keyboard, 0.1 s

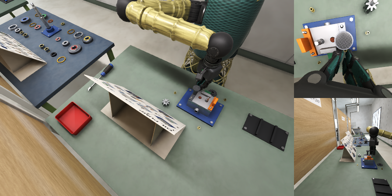R 224 568 410, 0 100 0, -46 0 89, 9. Base. Camera 674, -7 85 52, 100 8 0

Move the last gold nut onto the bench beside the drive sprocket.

> a1 f1 w1 q4 x9
